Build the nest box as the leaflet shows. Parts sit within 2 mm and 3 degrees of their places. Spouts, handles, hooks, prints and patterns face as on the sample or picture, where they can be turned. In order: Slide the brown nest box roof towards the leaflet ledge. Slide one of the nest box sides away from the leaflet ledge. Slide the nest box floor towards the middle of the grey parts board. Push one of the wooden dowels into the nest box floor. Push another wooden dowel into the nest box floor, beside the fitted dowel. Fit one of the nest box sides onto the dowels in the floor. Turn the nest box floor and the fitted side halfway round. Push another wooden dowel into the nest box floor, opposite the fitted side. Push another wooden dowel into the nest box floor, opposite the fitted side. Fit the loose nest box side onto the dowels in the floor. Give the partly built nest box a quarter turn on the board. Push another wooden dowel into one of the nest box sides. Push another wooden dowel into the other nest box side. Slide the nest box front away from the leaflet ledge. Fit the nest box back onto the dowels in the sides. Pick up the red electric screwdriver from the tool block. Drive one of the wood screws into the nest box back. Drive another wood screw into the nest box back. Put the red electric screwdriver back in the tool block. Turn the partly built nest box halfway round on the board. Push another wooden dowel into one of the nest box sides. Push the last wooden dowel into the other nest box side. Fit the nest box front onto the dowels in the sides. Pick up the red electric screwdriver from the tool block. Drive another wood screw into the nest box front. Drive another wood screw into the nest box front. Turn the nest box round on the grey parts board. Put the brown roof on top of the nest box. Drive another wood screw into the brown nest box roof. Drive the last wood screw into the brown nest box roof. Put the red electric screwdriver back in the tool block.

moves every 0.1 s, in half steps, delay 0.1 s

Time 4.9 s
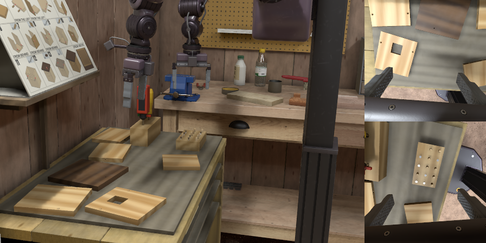C514 R514585706500600500600500506110e537487769 L471576597488599501524502597110e525462560

L508552483518484525500e550542459
L488576495525482523500
L471586511528482517500
L459582522526486510500
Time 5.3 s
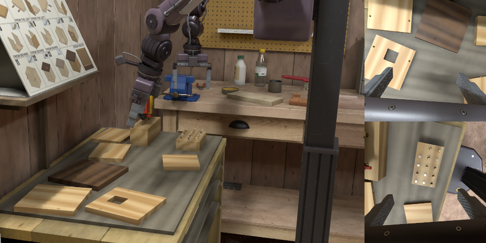C514 R514585706500600500600500506110e537487769 L470589595470595514513489599110e536472550

L459564528520490505500e536672490
L461546535514494502500e525654511
L457538545510500501500
L451542555500506497500
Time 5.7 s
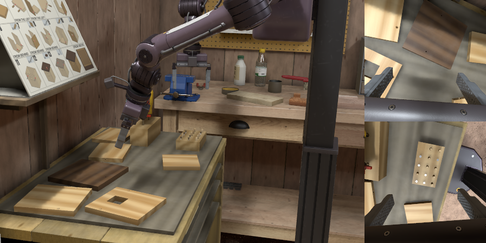C514 R514585705500600500600500506110e537487769 L460602601466591525507475597110e542504548

L443546567490512496500
L444552568480518493500
L449556559470522492500
L461554546470522495500
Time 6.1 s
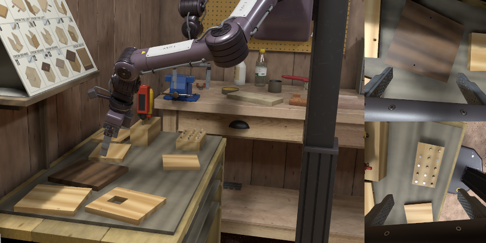C514 R513585706500600500600500505110e537487769 L446616616474595517519488597110e528531569

L475552531474520496500
L489542515483512498500
L497528506493504499500
L503514500497500500500
